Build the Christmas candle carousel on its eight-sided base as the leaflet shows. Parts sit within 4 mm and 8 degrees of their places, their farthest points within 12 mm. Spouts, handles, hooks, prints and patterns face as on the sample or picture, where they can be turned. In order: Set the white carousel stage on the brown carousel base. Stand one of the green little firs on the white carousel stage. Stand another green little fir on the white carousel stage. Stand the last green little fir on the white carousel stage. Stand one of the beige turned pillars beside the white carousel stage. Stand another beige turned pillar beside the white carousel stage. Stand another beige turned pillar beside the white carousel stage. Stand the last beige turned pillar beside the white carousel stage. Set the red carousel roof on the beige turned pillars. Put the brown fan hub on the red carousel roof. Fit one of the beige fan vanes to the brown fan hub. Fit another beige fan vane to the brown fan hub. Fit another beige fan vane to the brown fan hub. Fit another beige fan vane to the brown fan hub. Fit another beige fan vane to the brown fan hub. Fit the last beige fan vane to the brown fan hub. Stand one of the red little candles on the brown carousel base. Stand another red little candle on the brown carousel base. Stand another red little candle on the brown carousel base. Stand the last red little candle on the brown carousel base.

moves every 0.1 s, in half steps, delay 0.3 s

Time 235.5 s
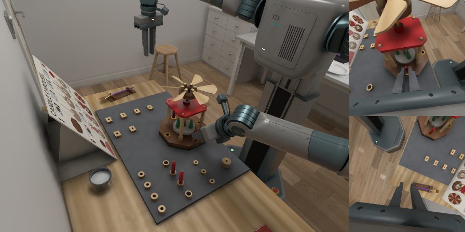C538 R474605497499600500432499427025e499536578 L527643401466576556585500552011e625584323

hold
L503498499498500499500
L508488493
L514476485
L518460473
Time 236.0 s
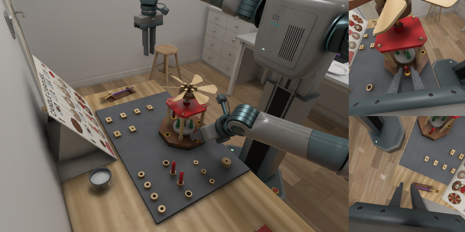C538 R474605497499600500432499427025e500536579 L527644401466576555585500552025e625584323

L520450463
L512442443
L499438424
L482442405
L468452391
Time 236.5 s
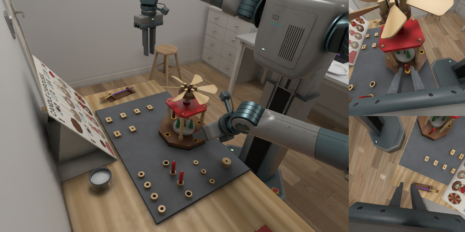C538 R474605497499600500432499427025e500536579 L529639398466577554585501552025e628581321

L455468382500498500500
L447484379
L444500382
L443514388e449502513
L447524408
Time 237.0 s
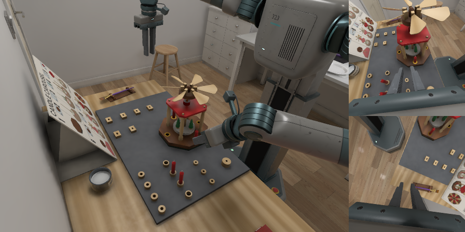C538 R474605497499600500432499427025e500536579 L526629379466577555585500552025e631576319

L453530433498498499500
L464532465
L476530490
L488520503
L496510505
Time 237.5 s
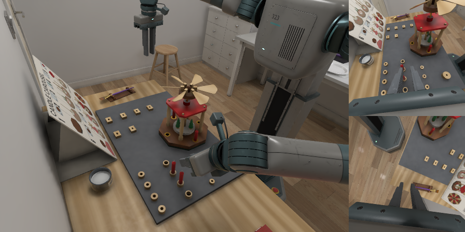C538 R474605497499600500432499427025e500536579 L515631360466576555585500553025e623576322

hold
hold
hold
hold
hold
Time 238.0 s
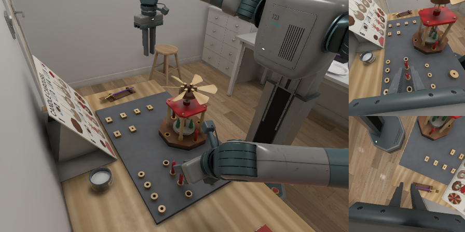C538 R474605497499600500432499427025e500536579 L511636357466577554585500553025e619578323

L496510509502502501505
L489522517
L482536527
L479542530
L480542532
L484536528
L490524520
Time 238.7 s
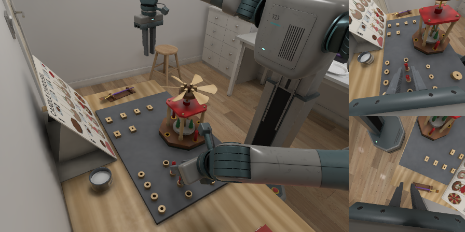C538 R474605497499600500432499427025e500536579 L509639360466577555585500553030e618580324

hold
hold
hold
L502498501
hold
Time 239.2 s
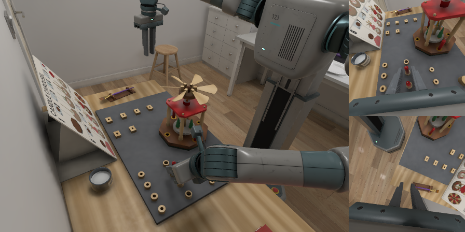C538 R474605497499600500432499427025e500536579 L506645364466577555585500553030e614584327

L502498501500500500470
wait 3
L502490501
L502476501
L502462501
L502454505
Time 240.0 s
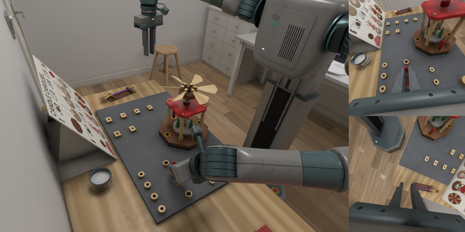C538 R474605497499600500432499427025e500536579 L506645364466577555585500553011e614584327

L501454516500506500500
L498456532501512503500
L494460553502520501500
L492464576500528500500
L487468596500536500500
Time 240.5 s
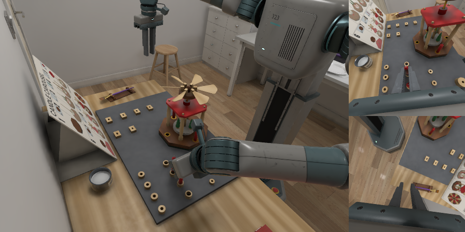C538 R474605497499600500432499427025e500536579 L506639365467577555585500552011e614581326

L486472611500542500500
L485480619500546500500
L485488619500546500500e405496558
L486498611500544500500e408498562
L489508597500538500500
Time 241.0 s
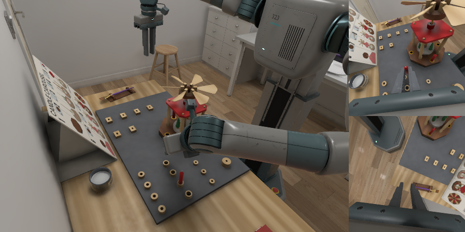C538 R474605497499600500432499427025e500536579 L504633380477576560594500535011e604579330

L496520578500528500500
L498526559499518502500
L501528543
L501526530
L503520521
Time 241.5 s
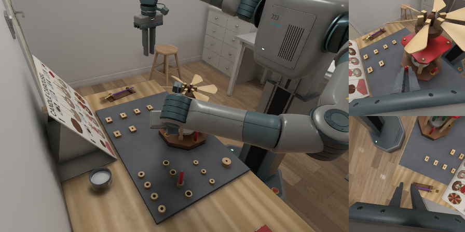C538 R474605497499600500432499427025e500536579 L500633401495576564600500507011e588579341

hold
hold
hold
hold
hold
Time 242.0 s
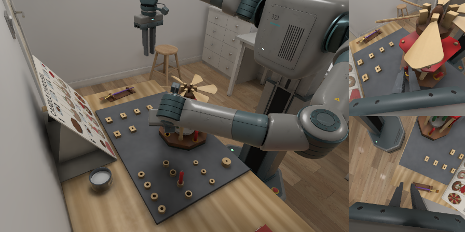C538 R474605497499600500432499427025e500536579 L500638407497577564600500504011e585582344

L503498499
L504498497
hold
L504498497
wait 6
L502500501501500498500
L502504501
L504508502
L504512500
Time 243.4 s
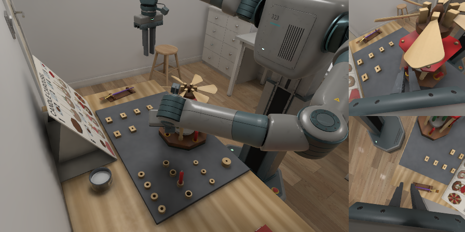C538 R474605497499600500432499427025e500536579 L500638407497577564600500504011e585582344

L504514500
L503514499
L503514499
L503514499
L503516499
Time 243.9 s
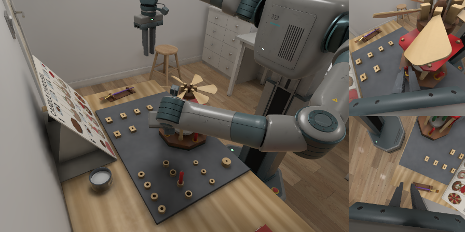C538 R474605497499600500432499427025e500536579 L500640407498576565600499504011e585583345

L503518499
L504520500
L504520500
L504520500
L504520500
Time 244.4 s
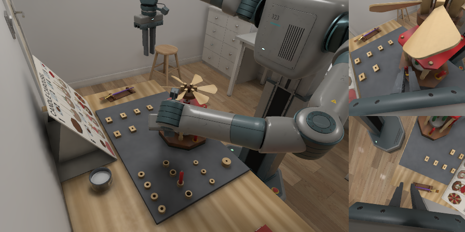C538 R474605497499600500432499427025e500536579 L500642407498576565600500504011e585584345

L503524499
L503526499
L501500498500500500500
L503500499498500499500
hold
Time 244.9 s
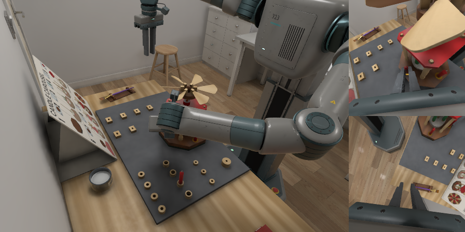C538 R475605497499600500432499427025e499536578 L500643407498576565600500504011e585585346

hold
hold
hold
L503500499497500501514
hold
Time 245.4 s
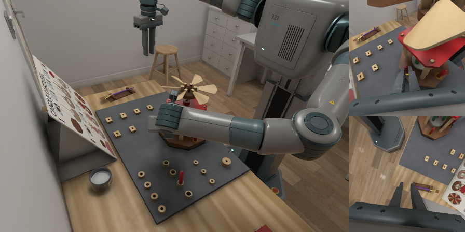C538 R474605497499600500432500427025e499536578 L500643407498575566600499503011e585585346

L504500500
hold
hold
L503488493
L502476481
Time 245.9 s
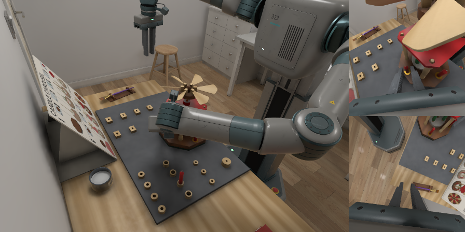C538 R474605497499600500432499427025e500536579 L500644407498576565600499504025e585585345

L503462466
L507452454
L513450442500494500500
L519452429500488500500
L528456409499478502500
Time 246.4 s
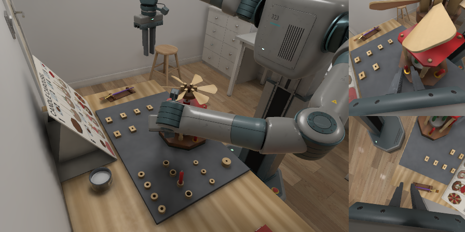C538 R474605497499600500432499427025e500536579 L500641405498576564600500504025e585584344

L536456389499470502500
L543462374499464502500
L548470365499460502500
L547482363499460502500
L548494359500460500500
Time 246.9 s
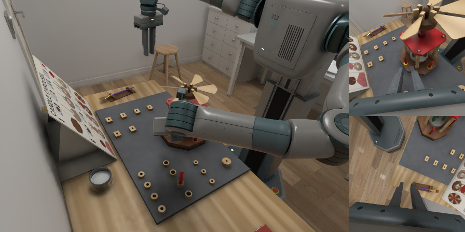C538 R474605497499600500432499427025e500536579 L504632390491577564599500513025e594579336

L547504365500462500500e595490459
L543510374500464500500
L537516396499470502500
L529522416498478499500
L517526446
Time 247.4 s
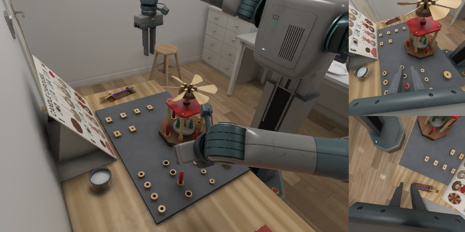C538 R475605497499600500432499427025e500536579 L511629366476577559593501537025e615576324

L505526476
L500520496
L498512504
hold
hold
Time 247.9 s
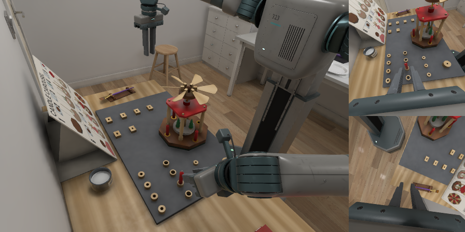C538 R475605497499600500432499427025e500536579 L517633347466577554585501552025e625577321

hold
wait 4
L503498504
hold
hold
hold
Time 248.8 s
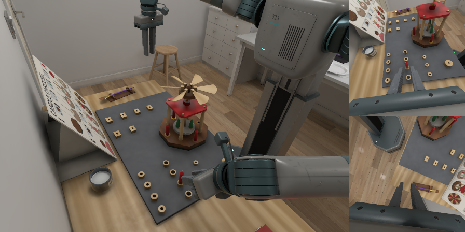C538 R474605497499600500432499427025e500536579 L517635347466577554585501552025e624577321

L496510509502498501505
L489522519
L483536530
L482542533502500501500
L480542532
L484538528
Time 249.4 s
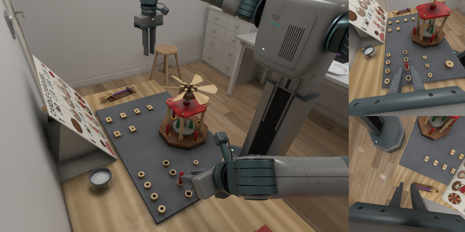C538 R475605497499600500432499427025e500536579 L516636349466577554585501553025e624578322

L490526520
hold
hold
L502500501
hold
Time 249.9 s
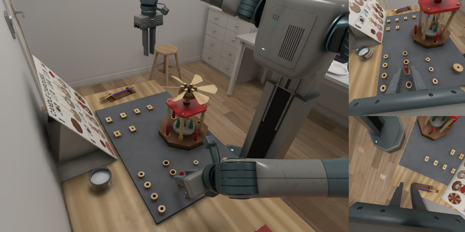C538 R474605497499600500432499427025e500536579 L512644355466576555585500553030e620583324

hold
L502498501
L502498501500500500470
hold
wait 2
L502494501
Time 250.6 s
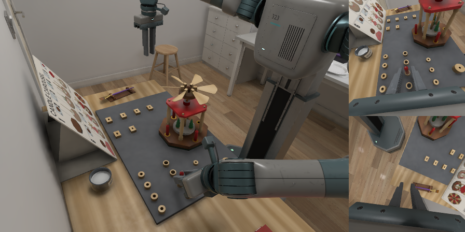C538 R474605497499600500432499427025e500536579 L512645355466577554585500553016e620583324

L502482501
L504468502
L507458503
L514454511
L533458529
L552466549502500501500
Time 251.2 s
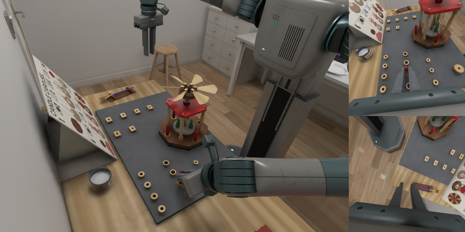C538 R474605497499600500432499427025e500536579 L512643355466577554585500553011e620582324

L570476567502496501500
L582484578502490501500
L591490588502482501500e586484479
L595494597502476501500e587482482
L593494607502472501500e578486487
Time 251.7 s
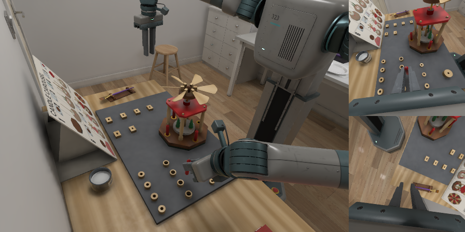C538 R474605497499600500432499427025e500536579 L518636361465577554584501554011e627579321

L586494615503472499500
L574492623503472499500
L560486629503470499500
L538482636503470499500
L519478640502470501500
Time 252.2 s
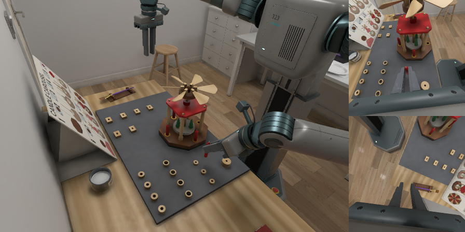C538 R475605497499600500432499427025e500536579 L536635380457577547575501566011e644576317

L496476640502470501500
L481480635502470501500
L470490621502472501500e359572561
L466504603502476501500e373566565
L465520576
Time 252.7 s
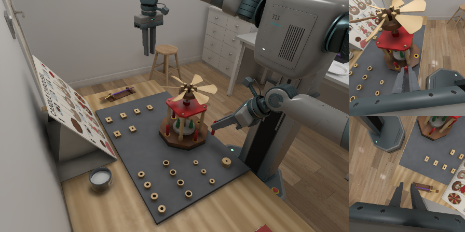C538 R475605497499600500432499427025e499536578 L543633406449577538560500580011e637583320

L468528553499490502500
L474530532
L481528517
L489518508
hold
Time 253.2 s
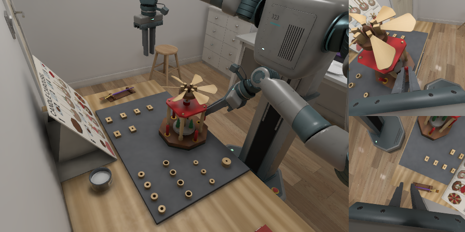C538 R474605497499600500432499427025e499536578 L537633425444577531548500587011e614596332

hold
hold
hold
hold
hold
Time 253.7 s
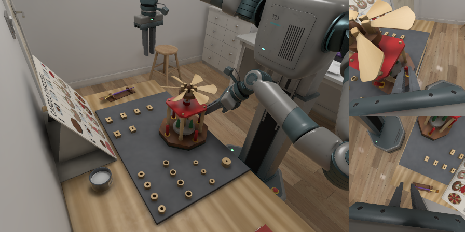C538 R474605497499600500432499427025e499536578 L534638428443576530547501588011e612600335

hold
hold
L501498498
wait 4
L503500499
L503502499
L503506499
L503510499
L503512499
L503514499
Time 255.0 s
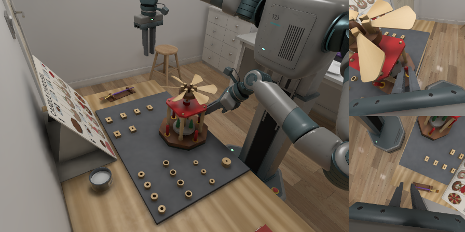C538 R474605497499600500432499427025e499536579 L533638428443576530547501588011e612600335

L503514499
L501516498
L501516498
L501518498501500498500
L502518496
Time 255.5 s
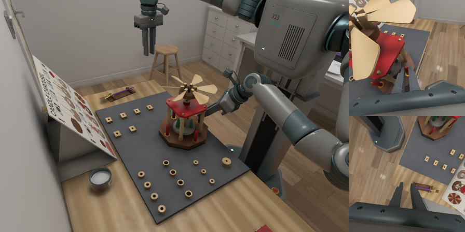C538 R475605497499600500432499427025e499536579 L533640428443576530547501588011e613601335

L502520496
L501520498
L501520498
L501520498
L501524498e503508504
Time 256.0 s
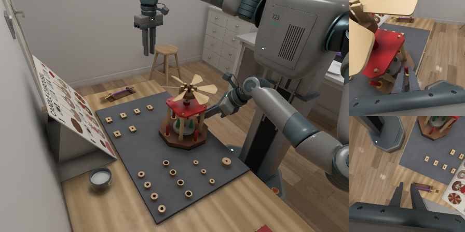C538 R474605497499600500432499427025e499536578 L533643428443576531548500588011e614603335

L501526498498498499500e503508504
L501500498500500500500e499500502
L501500498499500497500
hold
hold
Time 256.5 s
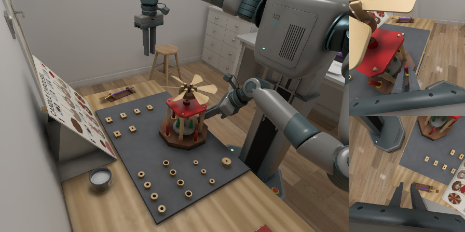C538 R475605497499600500432499427025e499536578 L534643428442575531548500588011e615603335

hold
hold
L501500498498498499514
hold
hold
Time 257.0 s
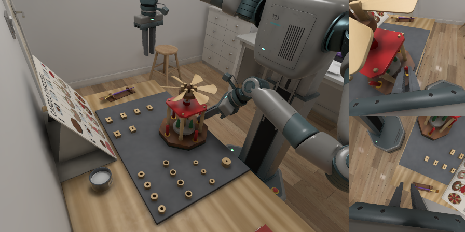C538 R474605497499600500432499427025e499536578 L533643428443576531548499588011e615603335

hold
L507494499
L516484494
L524470487
L532456480
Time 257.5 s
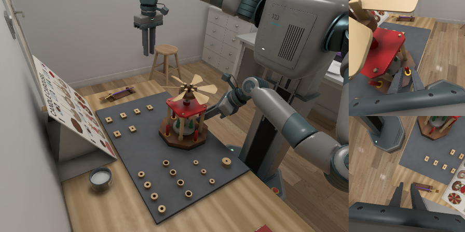C538 R474605497499600500432499427025e499536578 L533644428443577530547500588025e614603335

L537446469498500499500
L540440450496500494500
L539438432493500488500e525414452
L537434409490500480500e528390447
L536432393486500473500
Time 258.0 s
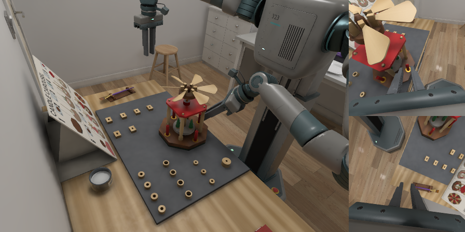C538 R474605497499600500432499427025e499536579 L538637425443577530547500588025e617600332

L535430381484500468500
L536432375483500467500
L538436372481500466500
L543440370481500466500
L548444368481500466500e544420477
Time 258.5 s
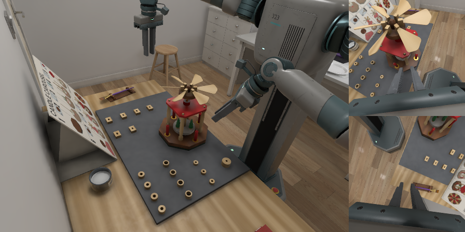C538 R474605497499600500432499427025e499536579 L545624406456587523547500588025e623580323

L556450367482500464500e544430482
L560458367482500464500e545440484
L565462367481500466500
L565468369483500467500
L565470374484500470500
